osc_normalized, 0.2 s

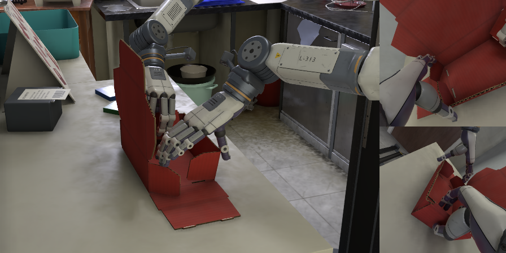R 479 -130 821, 22 16 -96, 11 98 18, 39, tips 16 21 124, 23 76 125, 6 74 125, -10 41 62, -22 40 56. L 482 70 835, 5 -4 -100, -100 6 -6, 96, tips 13 8 124, 21 -130 107, 3 -130 110, -13 -131 105, -31 -125 83. Base. Camera 941 912 1311, -42 -82 -39, -89 46 0

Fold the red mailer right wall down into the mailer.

[0.002, -0.002, 0.008, 0.038, -0.007, -0.001, 0.50, 0.000, 0.000, 0.000, 0.000, 0.000, 0.000, 0.000, 0.000, 0.000, 0.000, 0.000, 0.000, 0.000, 0.000, 0.000, 0.000, 0.000, 0.000, 0.000, 0.000, 0.000, -1.00, 0.000, 0.000, 0.000, 0.000, 0.000, 0.000, 0.000, 0.000, 0.000, 0.000, 0.000, 0.000, 0.000, 0.000, 0.000, 0.000, 0.000, 0.000]
